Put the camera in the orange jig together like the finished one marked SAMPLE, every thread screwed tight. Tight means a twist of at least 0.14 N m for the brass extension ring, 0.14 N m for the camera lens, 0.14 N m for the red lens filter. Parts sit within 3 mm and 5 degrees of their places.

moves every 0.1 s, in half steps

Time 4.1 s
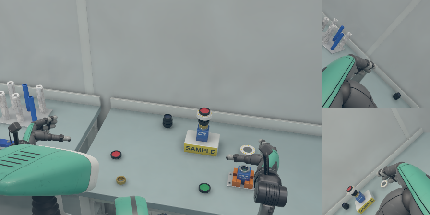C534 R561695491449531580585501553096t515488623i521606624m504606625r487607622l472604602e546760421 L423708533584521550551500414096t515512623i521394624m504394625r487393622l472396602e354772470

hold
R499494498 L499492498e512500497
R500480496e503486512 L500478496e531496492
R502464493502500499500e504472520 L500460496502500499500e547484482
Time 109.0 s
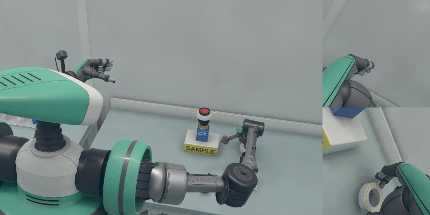C534 R584765585530594515476493597052t515514624i524581625m506581625r491540560l479540554e554712475 L460682579597521516516500401096t515512623i521394624m504394625r487393622l472396602e391751524

R492412456517494506500t500502500r499501499l500501499
R487406441514494506500r499502500l500501500
R483406431508494503500t500505499
R479408424501494501500t500507499i500498500m500498499r500501499
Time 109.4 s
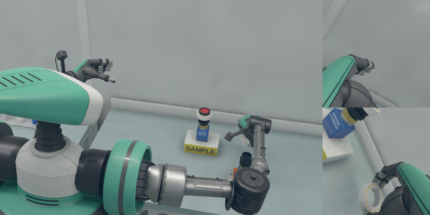C534 R582750576526593524473483595053t515513624i524581625m506581625r490541559l479541553e558700458 L460682578597521516516500401096t515512623i521394624m504394625r487393622l472396602e391751524

R478414420496496501500i499497500m500497499r500501498l500501499
R477420413492496500500l500501498
R477438413487498498500t500508500i499494500m500494500r500501498e483422428
R478462417485498495500i500494500
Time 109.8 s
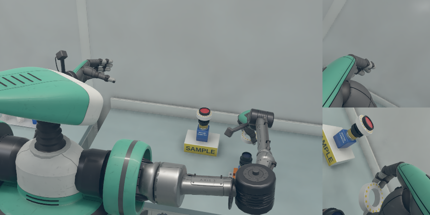C534 R577733558527594522470487594052t515514624i523581625m506581625r490543557l478542552e557683443 L460682578597521516516500401096t515512623i521394624m504394625r487393622l472396602e391751524

R483488434482500495500t501509499
R489506453480500493500t501508499i500496500m500496499
R493512474485500495500t500506499i500498499m500498499r500500501
Rt500504500i500498500r500499502l501499501
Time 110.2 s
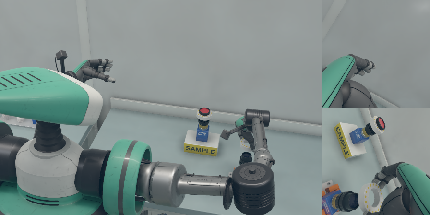C534 R574732548531594512469498595052t515514624i524580626m506580625r490543556l478542551e554676437 L460682578597521516516500401096t515512623i521394624m504394625r487393622l472396602e391751524

Ri500499500m500498500r500499503l501499502
Ri499498500l500499503
Rt500507500i499497500m500497500
R500500497t500507499l500500501
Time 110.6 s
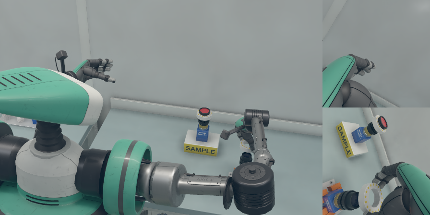C534 R574732547531594510469500595052t515514625i523581625m506581625r490542559l478540554e554677437 L460682578597521516516500401096t515512623i521394624m504394625r487393622l472396602e391751524

R497508494499500501500r500500499l501500499
R496516490497500503500t500506499
R496522490
R498522491499500501500
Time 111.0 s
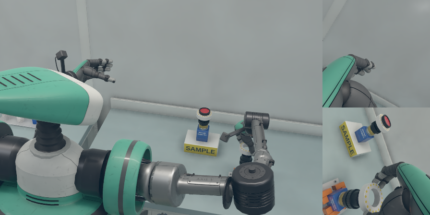C534 R574735545530595509469501595052t515514624i523581626m506581626r490542559l479540553e554676437 L460682578597521516516500401096t515512623i521394624m504394625r487393622l472396602e391751524

R497518494499500501500
R499514499t500505500r500500501
R500508500l500500501
R500508500
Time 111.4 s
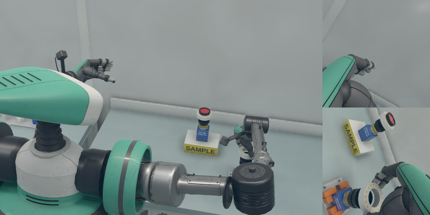C534 R574738545530595508469501595052t515514624i523581626m506581626r490542559l479540553e554676437 L460682578597521516516500401096t515512623i521394624m504394625r487393622l472396602e391751524

R500508500
R497512500
R499512499
R500512500
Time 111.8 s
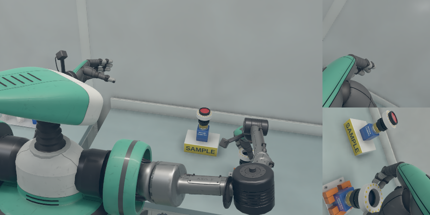C534 R573741545530595508469501595052t515513625i523581626m506581626r490542560l479540554e554676437 L460682578597521516516500401096t515512623i521394624m504394625r487393622l472396602e391751524

R500510500
R500510500
R500506500
R500502500
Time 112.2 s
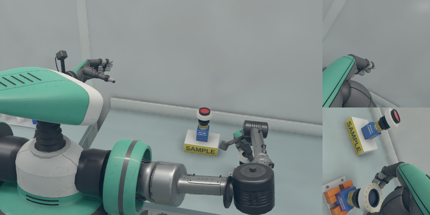C534 R574743545530595508469501595052t515513625i523581626m506581626r490542560l479540554e554677437 L460682578597521516516500401096t515512623i521394624m504394625r487393622l472396602e391751524

R500500500
hold
hold
R500500500t500503500i500499500m500499500
Rt499500500i500499500m500499500
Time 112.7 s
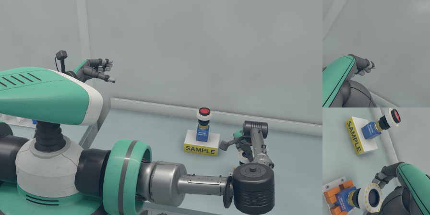C534 R574743545530595509469501595053t515513625i523581626m506581626r490542560l479540554e554677438 L460682578597521516516500401096t515512623i521394624m504394625r487393622l472396602e391751524

Rt500499500i500501500m500501500
R499496499501500501500t500498500i500502500m500502500
R499480499507498502500t500498500i500503500m500503500
R497460497514494503500t501500500i500501500m500501500
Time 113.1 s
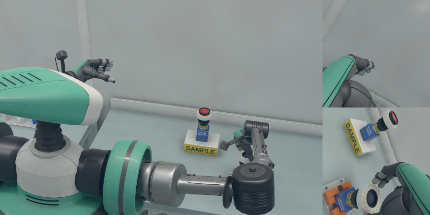C534 R573742545529595510469499595057t515511625i523583626m506583626r490542560l479540554e554676437 L460682578597521516516500401096t515512623i521394624m504394625r487393622l472396602e391751524

R484442501517492506500t500498500i500502500m500502500r500500502l500500502
R466434507515492508500i500501500r500500503l500500503
R435444518514492506500r500500503
R411466527512492508500l500500502
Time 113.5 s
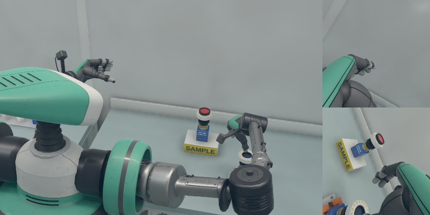C534 R564729547524594523463487592060t515510625i524584626m506584626r490542563l478540557e552674432 L460682578597521516516500401096t515512623i521394624m504394625r487393622l472396602e391751524

R398490531508492509500r500500502
R394504532505492509500l500500501
R394514532502492509500r500500502l500500501
R394520532502492509500r500499501
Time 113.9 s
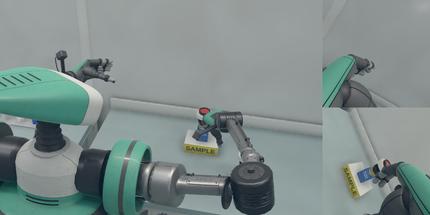C534 R543730554517595527459481590060t515509625i524584626m506585626r490541565l478540558e553675436 L460682578597521516516500401096t515512623i521394624m504394625r487393622l472396602e391751524

R394522532504492510500r500499501
R394524532505492509500r500499501l501499501
R395524531505492509500
R395526531502492509500
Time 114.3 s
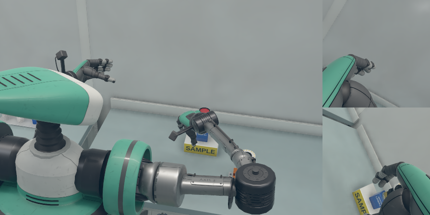C534 R522735560510595531456476587060t515509625i524584626m506585626r490540566l479539559e557684444 L460682578597521516516500401096t515512623i521394624m504394625r487393622l472396602e391751524

R397528532502492509500
R397530532502492509500
R395530531502492509500
R397532529502492509500
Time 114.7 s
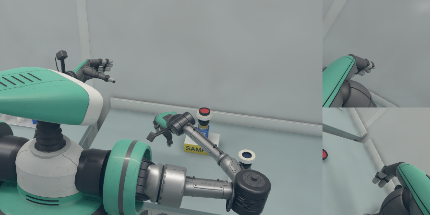C534 R501740567502595532453473584060t515509625i524584626m506585626r490540566l479539559e558701458 L460682578597521516516500401096t515512623i521394624m504394625r487393622l472396602e391751524

R398534531502492509500
R398536531500492508500
R398540531494494505500e458576582
R401546531489494502500e449566587
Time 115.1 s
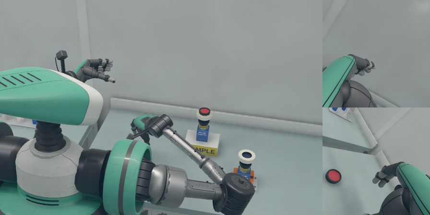C534 R483747572496595531450472582060t515509625i524584626m506585626r490540566l479539559e552719473 L460682578597521516516500401096t515512623i521394624m504394625r487393622l472396602e391751524

R405552530483496499500
R410556529479496498500
R421554526475496496500
R437546523473496495500
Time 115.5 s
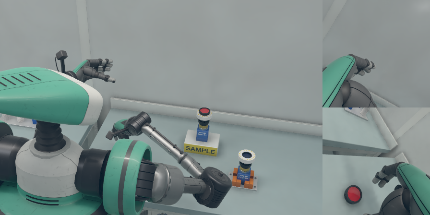C534 R463759578498599514447487584060t515509625i524584626m506585626r490540566l479539559e539729491 L460682578597521516516500401096t515512623i521394624m504394625r487393622l472396602e391751524

R455536516473498495500
R470524511476498495500
R484512506485498498500
hold
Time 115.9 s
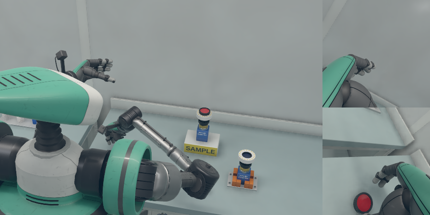C534 R458764580500600500445500584060t515509625i524584626m506585626r490540566l479539559e531730501 L460682579597521516516500401096t515512623i521394624m504394625r487393622l472396602e391751524

hold
hold
hold
R502498496
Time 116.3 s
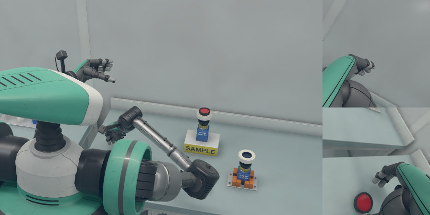C534 R458763580500600500445500584060t515509625i524584626m506585626r490540566l479539559e531730501 L460682578597521516516500401096t515512623i521394624m504394625r487393622l472396602e391751524

R500498492
R502500490
R500500492
R502500496
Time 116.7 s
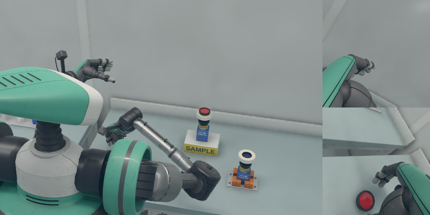C534 R458763578500600500445500584060t515509625i524584626m506585626r490540566l479539559e532730500 L460682578597521516516500401096t515512623i521394624m504394625r487393622l472396602e391751524

hold
hold
hold
R499508499
R497518497t500502500i500498500m500497500
